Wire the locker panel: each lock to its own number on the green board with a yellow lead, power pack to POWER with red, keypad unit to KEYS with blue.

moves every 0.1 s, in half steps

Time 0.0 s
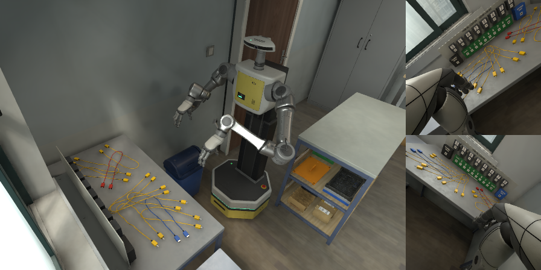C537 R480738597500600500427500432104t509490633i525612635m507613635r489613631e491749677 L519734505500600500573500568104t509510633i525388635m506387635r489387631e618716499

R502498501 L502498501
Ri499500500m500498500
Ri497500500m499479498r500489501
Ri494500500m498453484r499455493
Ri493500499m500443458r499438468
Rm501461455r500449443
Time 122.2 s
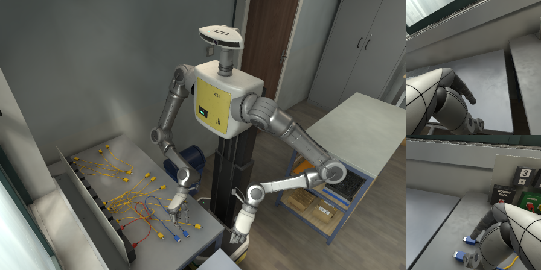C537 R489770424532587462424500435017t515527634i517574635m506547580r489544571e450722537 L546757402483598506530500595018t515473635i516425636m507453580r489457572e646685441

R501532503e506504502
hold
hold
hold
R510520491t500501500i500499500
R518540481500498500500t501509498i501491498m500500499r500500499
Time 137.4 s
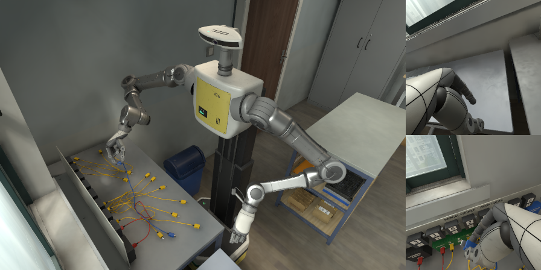C537 R410710468530576442405526483004t516537634i517564636m507549568r489547560e405671590 L546757402483598505530500595018t515473635i516425636m507453580r489457572e646685441

R449546557501538518500e533536530
R450546555502538516500
R452546556502538516500
R450546555504538517500
R450546555507538516500e526534506
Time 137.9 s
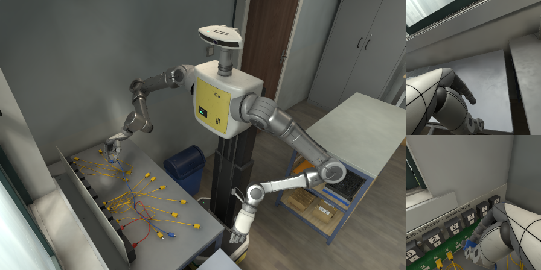C537 R394723484496579439402510519004t516537634i517564636m507549568r489547560e414680597 L546757402483598505530500595018t515473635i516425636m507453580r489457572e646685441

R451546553507536516500e522530500
R449548553507536516500e521534496
R447550552509538514500e519536490
R443556546509538510500e514538480
R437564539509538504500e514542469
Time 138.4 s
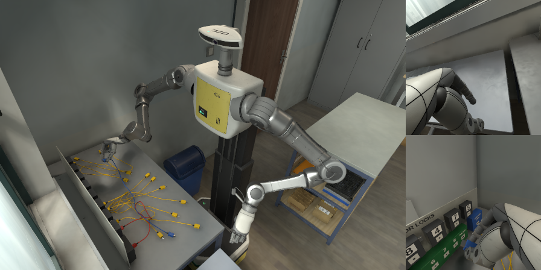C537 R380734497470580448412497547004t516537634i517564636m507549568r489547560e419688596 L546757402483598505530500595018t515473635i516425636m507453580r489457572e646685441

R430574530510536497500e526558461
R429580521507534492500
R429586515504530489500
R431584507503528488500
R437584496502522490500e493528431
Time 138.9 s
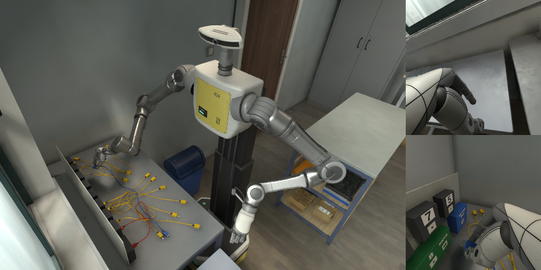C537 R359757504461585465431498572004t516537634i517564636m507549568r489547560e423699585 L546757402483598505530500595018t515473635i516425636m507453580r489457572e646685441

R445580482500514494500e492524428
R455566473501506496500e493520432
R465542469e493514441
R475518475e494506457
R490504487e496500477
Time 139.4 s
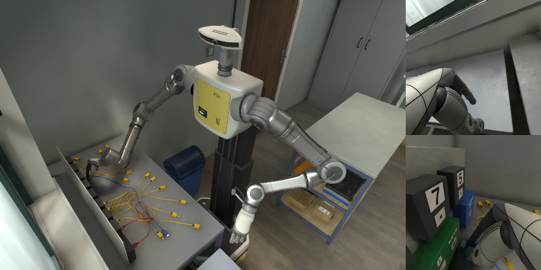C537 R348772499462587468435500576004t516537634i517564636m507549568r489547560e421704570 L546757402484598505530500595018t515473635i516425636m507453580r489457572e646685441

Rt506530488i506469486
Rt505522492i504477490m500500499r500500499
R500498500t505515496i503483494
R498498499501500496500t505515496
R499498497505500493500t505516495
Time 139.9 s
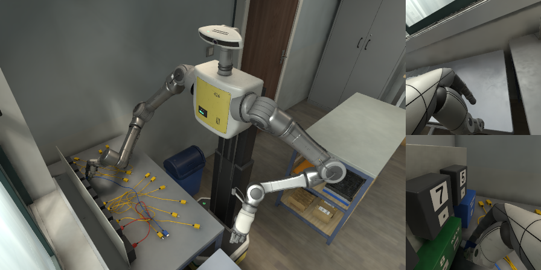C537 R348772498463587468435500576005t516536635i517564636m507549567r489547560e421703569 L546757402483598505530500595018t515473635i516425636m507453580r489457572e646685441

R499498497508500490500t506517495m500500501
R498500499512498487500t505517495
R496498499512498487500t505516495
R496498499510498487500t505516495
R498498499510500487500t505517495
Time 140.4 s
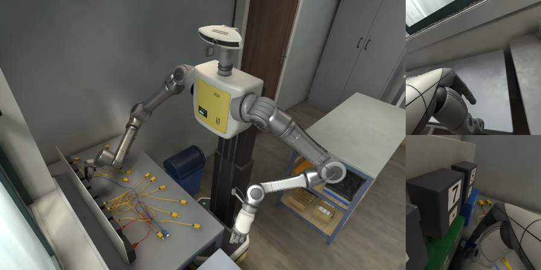C537 R347773497472593476434500575005t516536635i517564636m507549568r489547560e418702565 L546757402483598505530500595018t515473635i516425636m507453580r489457572e646685441

R498498499509500488500t505516495
R499496497507498492500t505516495
Rt505516495
Rt505516495
Rt505516495
Rt505516495
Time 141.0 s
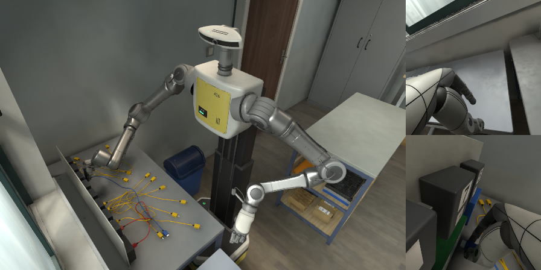C537 R347773497478596480434500575005t516536635i517564636m507549568r489547560e417701562 L546757402483598505530500595018t515473635i516425636m507453580r489457572e646685441

Rt505516495r500500501
Rt505517495
R500498500t505517495
Rt505516495
Rt505516495
Rt505516495
Rt505517495
R500498500t505517495
R496498499500502500500t505516495
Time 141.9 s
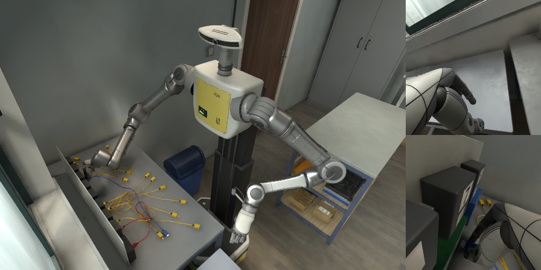C537 R347773497478596480434500575005t516536635i517564636m507549568r489547560e417701561 L546757402483598505530500595018t515473635i516425636m507453580r489457572e646685441

R495498496t505516495
R496498494t505517495
R495498496t506517495
R494498498t506517495
R496498499t506516495
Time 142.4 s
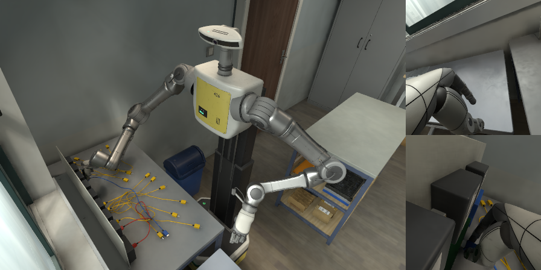C537 R345773495478596481435500576005t516536635i517564636m507549568r489547560e416701559 L546757402483598505530500595018t515473635i516425636m507453580r489457572e646685441

Rt506518494i503482493
Rt506522492i504478491
Rt506525491i504475490
Rt507528489i505472487
R499498497t507530487i503468484
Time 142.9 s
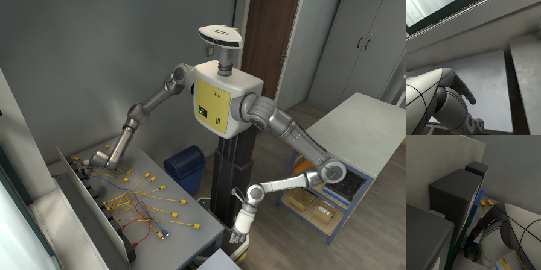C537 R345773495478596481435500576004t516536634i518564636m507549568r489547560e416701559 L546757402483598505530500595018t515473635i516425636m507453580r489457572e646685441

Rt507533485i503465482
Rt508534485i507467484
Rt508534485
Rt508535484i507465482
R498496499t508536483
R495496496t508536483
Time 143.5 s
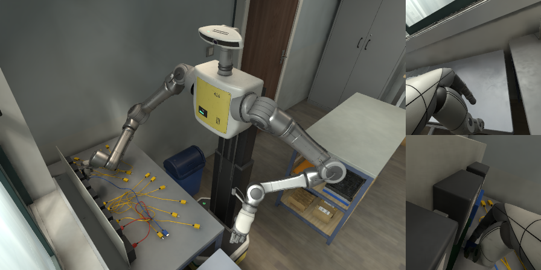C537 R345772495478596481434500576004t516537634i517564636m507549568r489547560e416701559 L546757402483598505530500595018t515473635i516425636m507453580r489457572e646685441

R490498492
R486500488e490492481
R482500486
R482500486
Rt504536483
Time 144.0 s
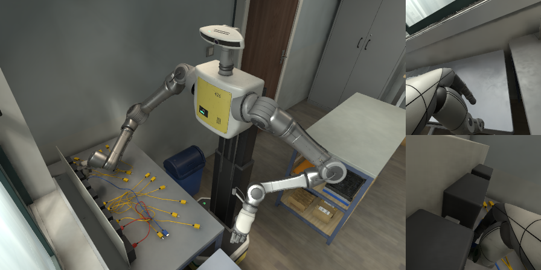C537 R344772494478596481435500576004t516537634i517564635m507549568r489547560e415699556 L547757402483598505530500595018t515473635i516425636m507453580r489457572e646685441

R491502494t504536483
R496500499t504536483
R498500499t504536483
Rt504536483
Rt504536483
Rt504536483
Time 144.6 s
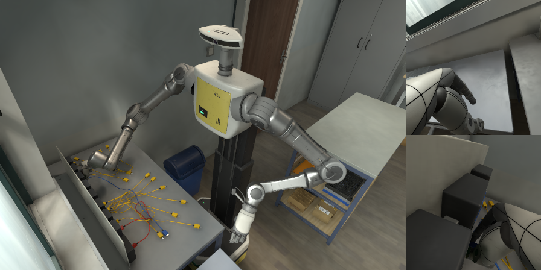C537 R344772494478596481435500576004t516537634i517564635m507549568r489547560e415700557 L546757402483598505530500595018t515473635i516425636m507453580r489457572e646685441

Rt504536483
Rt502519493i503481493
R498500499t500501500i500499500
Rt500499500i500501500
hold
R506502507497500503500t500500499i500500499
R516502515492500510500i500500499
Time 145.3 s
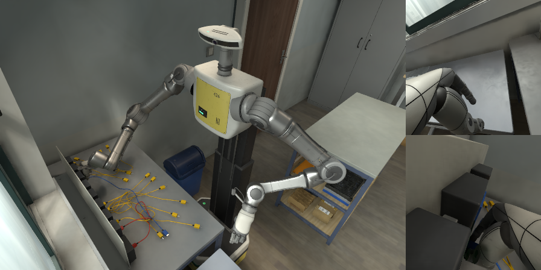C537 R344772494477595479435500576007t516534634i517567635m507549568r489547560e415700558 L546757402484598506530500595018t515473635i516425636m507453580r489457572e646685441

R523504522488502514500t499496500i499504500m500500501
R528504526484502517500t499495500i499505500m500501504r500498505
R526504526484502517500t500497500m500499505r500497507
R523504522487502516500i500501500m500498508r500497507
R516504515491502512500t500501500i500499500m500499505r500499505
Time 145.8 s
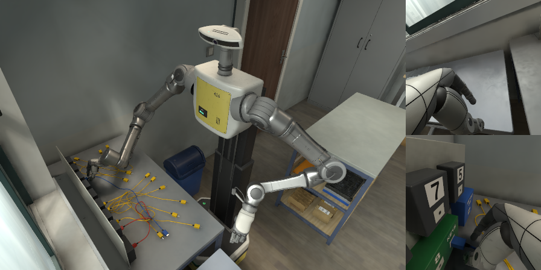C537 R350773499463588469436500577013t515530634i516572635m507548575r489543568e421704569 L546757402483598505530500595018t515473635i516425636m507453580r489457572e646685441

R508502507m499501504r500500504
Rm499500502
Ri500499500m500500502
Rm500500502
Rt500503500i500496500m500499502
R502498501499498502500t501505500i501495500m500499502
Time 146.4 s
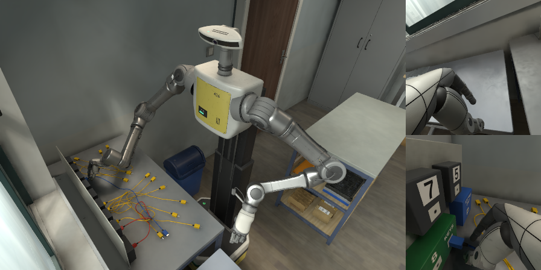C537 R350773500462587468436500577009t516532634i516569636m507547579r489544571e423705571 L546757402483598505530500595018t515473635i516425636m507453580r489457572e646685441

Ri501494500
Rt501504500i501494500
R501498503t501504500i500496500
Rt500503499i500496499
R498498499t501513496i502486495m500500498r500500498
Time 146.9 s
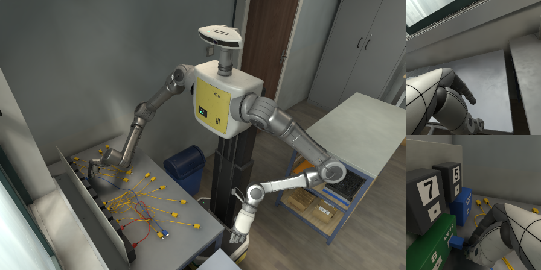C537 R350773500461586468435500576000t517539634i517560635m507547580r489544571e423705571 L546757402483598505530500595018t515473635i516425636m507453580r489457572e646685441

R492498493t500501500i500501500m499500500r500500501e491494490
R489498489t500506498i501494498m500500499r500500499
R486500488t501516494i503484493m500500497r500500497
R486504488t501518493i503482492
R481502482498500499500t501519493i503482492m500500497r500500497
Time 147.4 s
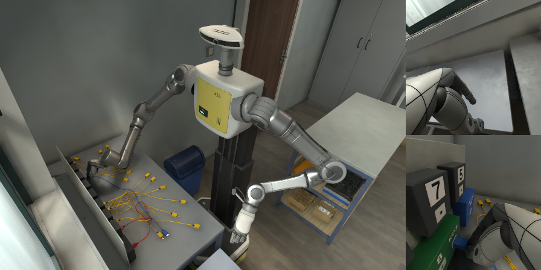C537 R348774498462587468436500577000t517541633i518558634m507547577r489544568e421704569 L547757402483598505530500595018t515473635i516425636m507453580r489457572e646685441

R478502480t502520493i504481492m500500497r500500497
Rt502520492m500500497r500500497
R484502487t502520492m500500497r500501497
R494500493t501518493i503484493m500500497r500501497
R498498499t501515495i502486495m500500497r500501497
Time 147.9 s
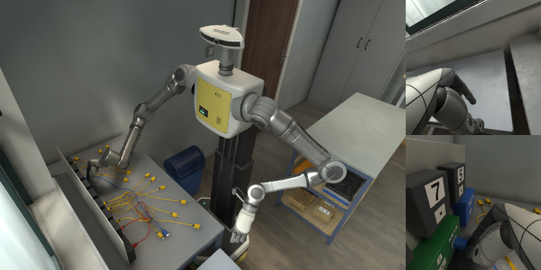C537 R348773498462587468436500576000t517541633i518558634m507547572r489545563e422704569 L547757403483598505530500595018t515473635i516425636m507453580r489457572e646685441

R502498501t501513496i502488495m500500497
R502498501t501512497i502489496m500500497r500501498
Rt500509497i501492497m500501497
Rt500506498i501494498r500502499
R501500498t500504499i501496499m500501500r500501501
Rt500503499i500497499m500500502r500500502
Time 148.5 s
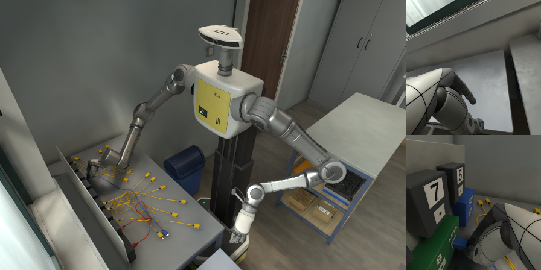C537 R349773499462587467436500576000t517540634i518558635m507549568r489547560e422704570 L546757402483598505530500595018t515473635i516425636m507453580r489457572e646685441

R502500501t500502499i500499499r500499503
R503500503t499496500i499505500m500499505r500498505
R505500504t498489501i499512501m500499508r500497507
Rt498488501i499514501m500499504r500498507
R509486504i499510500m500500502
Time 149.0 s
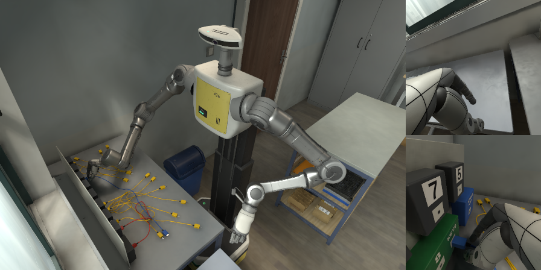C537 R349774499462587467435500576011t515531634i517570636m507547576r489543569e422704570 L546757402483598505530500595018t515473635i516425636m507453580r489457572e646685441

R519464507500498500500m500500502e494486526
R540458497500488500500r500500501e495486535
R566472470500474500500m500500502e503494529
R585488450500464500500m500500502e510502519
R590494443500462500500e508502512
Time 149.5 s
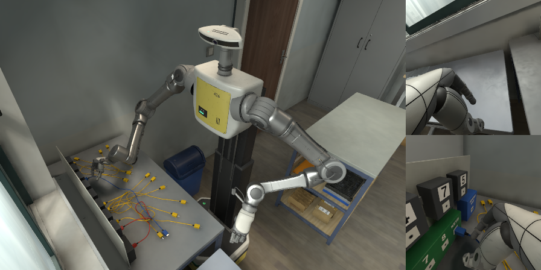C537 R362767494467587462424500565017t515527635i516574635m507547579r489543571e423703577 L546757402483598505530500595018t515473635i516425636m507453580r489457572e646685441

R588496441500462500500e506504507
R588498442500460500500e506504502
R588498442498460499500e504504500
R588496442498460499500e503504497
R588496442498460499500e502506490
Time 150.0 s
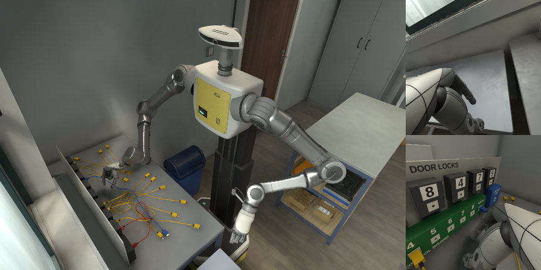C537 R383766479480587454408500539017t515527635i516574635m507547579r489543571e424704577 L546757402483598505530500595018t515473635i516425636m507453580r489457572e646685441

R588496442499462497500e499504487
R588498441499462497500e499506480
R587496440500460500500e498506478
R587496440500460500500e498504473
R586496442498460499500e495504470
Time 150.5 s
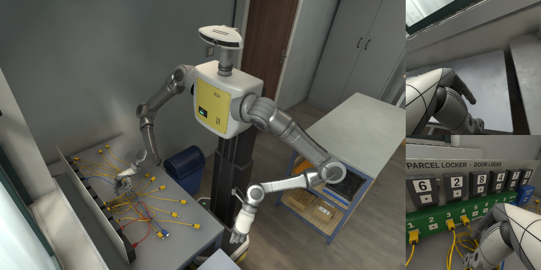C537 R409766462499587450400500501017t515527635i516574635m507547579r489543571e424706572 L546757402483598505530500595018t515473635i516425636m507453580r489457572e646685441

R586496442498462499500e494504465
R586496442501462498500e496506462
R587494440501460498500e496504455
R587496440498460499500e493502452
R587496440498462499500e493500448
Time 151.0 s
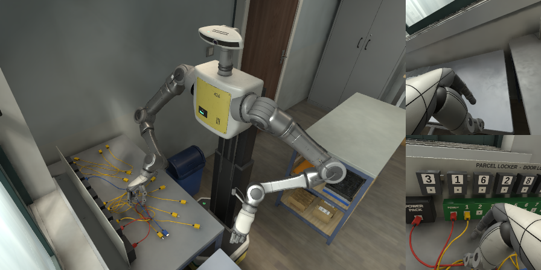C537 R432765446516587453406500467017t515527635i516574635m507547579r489543571e423707561 L546757402483598505530500595018t515473635i516425636m507453580r489457572e646685441

R586496442501462498500e494500444
R587494440501460498500e495498438
R587494440498460499500e496496434
R584502441498462499500e499496433
R578514445501466498500e508498432
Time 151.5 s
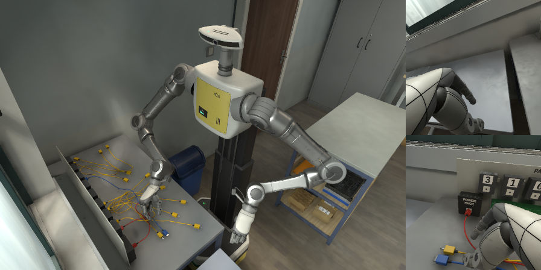C537 R456765430532587462423500436017t515527635i516574635m507547579r489543571e423707544 L546757402483598505530500595018t515473635i516425636m507453580r489457572e646685441

R559528459501474498500e514504448
R529542481498486499500e520512476
R507538499
R498520506
hold
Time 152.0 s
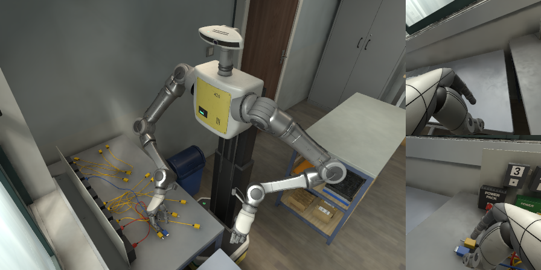C537 R464773424536587466431500427017t515527635i516574635m507547579r489543571e427709538 L546757402483598505530500595018t515473635i516425636m507453580r489457572e646685441

hold
hold
R519512495
R535524488
R530528488
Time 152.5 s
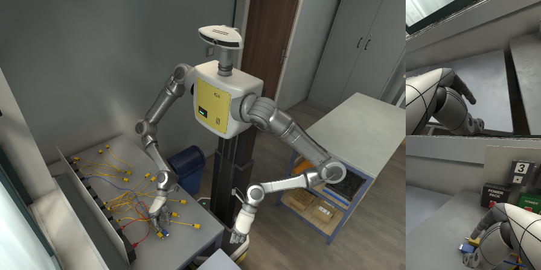C537 R467775423537586466431500427017t515527635i516574635m507547579r489543571e430712537 L546757402483598506530500595018t515473635i516425636m507453580r489457572e646685441

R512524492
R497520497
R493514497e502500490
R493514497
R496516499
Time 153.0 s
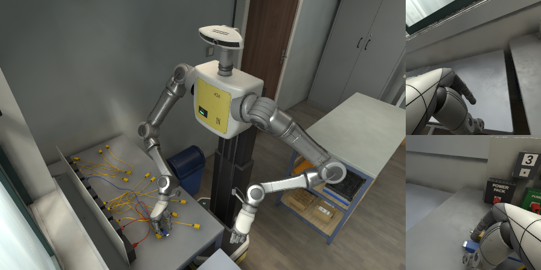C537 R468781421537586465431500427017t515527635i516574635m507547580r489543571e433713534 L546757402483598505530500595018t515473635i516425636m507453580r489457572e646685441

R499512502
hold
hold
Rt500499500
Rt500502500i500499500
R500502500t501505500i500496500
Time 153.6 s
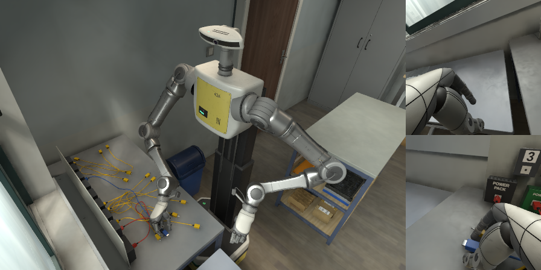C537 R468782421537586466431500427017t515528634i516574635m507547580r489543571e434714534 L546757402483598505530500595018t515473635i516425636m507453580r489457572e646685441

R498502499
R496504499t501506500i500496500
Rt501506500i500496500
Ri500496500
R497504501t501507499i500495500
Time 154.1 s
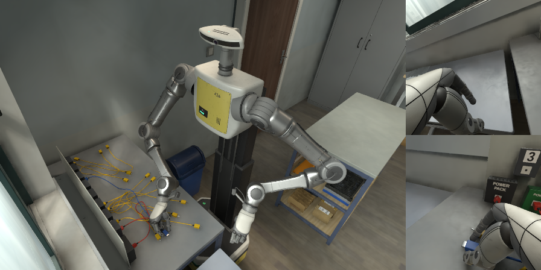C537 R468782420537586466431501427010t515531635i516568635m507547580r489543571e434713534 L547757402483598505530500595018t515473635i516425636m507453580r489457572e646685441

Rt501508499i500495500
R499500502i500495500
R499486502t501507498i501495498
R500466504t502519494i503482493m500500498r500501498
R496440509500502500500t503529488i505472487m500500496r500500497e468480504
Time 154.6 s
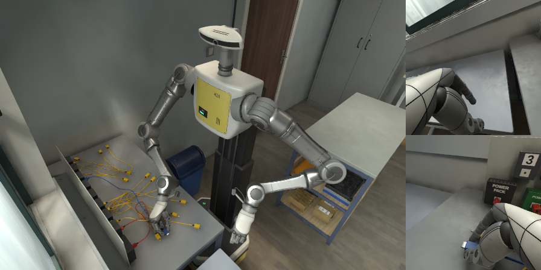C537 R467779420537586466431500427004t516535634i517564635m507547579r489543571e433713534 L546757402483598506530500595018t515473635i516425636m507453580r489457572e646685441

R486430520500506500500t502521493i504479492r500500497e461474512
R461446538500516500500t501516495i502483494m500500497r500500497e466482536
R436468558500524500500t502519493i502480492m500500497r500500497e478492560
R421486569500530500500t502523491i503477490m500500497r500500497e485496574
R416492574500532500500t503526489i505474488m500500497r500501497e491496576
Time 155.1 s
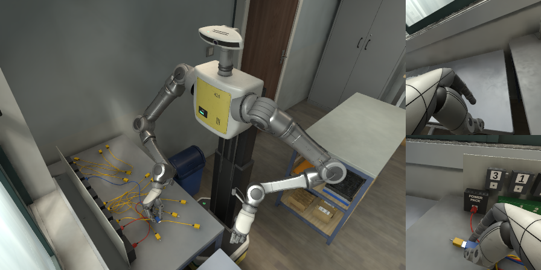C537 R455767431531587460420500440004t516536634i517564635m507548573r489544566e425709546 L546757402483598506530500595018t515473635i516425636m507453580r489457572e646685441

R416498574500532500500t503529488i506471486m500500497r500501497e494496575
R415498574499532502500t503532486i506468484m500500497r500501497e495494571
R415498572500532500500t503532486m500500497r500501497e497492568
R415498572500532500500t503532486m500501497e497490566
R415496572500534500500t503532486r500501499e497488561
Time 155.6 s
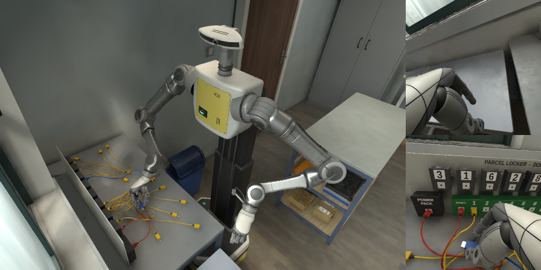C537 R432767449518586453406501465003t516536634i518564635m507548569r489545561e423707565 L546757402483598506530500595018t515473635i516425636m507453580r489457572e646685441

R416496574499534502500t503531486r500501499e499486558
R417496572499532502500t503531486e500484554
R415498572500532500500t503531486e500482549
R415498572502532501500t503528488i505471486e499482545
R415496572502534501500t503530488i505470485e499482540
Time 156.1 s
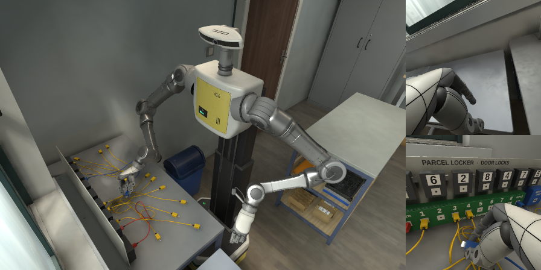C537 R409766468504587450400501493004t516536634i517564635m507549568r489546560e423702579 L546757402483598505530500595018t515473635i516425636m507453580r489457572e646685441

R418496571499534502500t504531487i506468484e498484538
R418496571499532502500t503531486e499484536
R416496570502532501500t503532486e498482532
R416496570502532501500t503528488i506471486e499482525
R416498570500532500500t503531486i506468484e497482523
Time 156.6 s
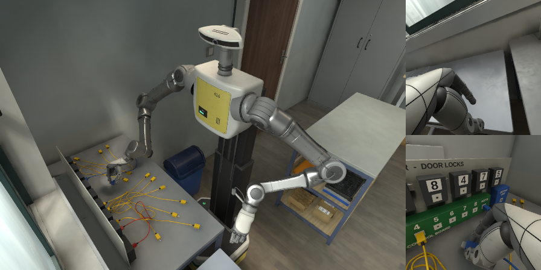C537 R386765486489587451403501523004t516536634i517564635m507549568r489546560e422697588 L546757402483598505530500595018t515473635i516425636m507453580r489457572e646685441

R416496570499532502500t503528488i506471486e494484519
R416494570501534503500t503530487i506470485e494484515
R418496571502534501500t503531487i506468484e494486510
R419496569500532500500t503528488i506471486e493486508
R419496569500532500500t503531487i506468484e491490505
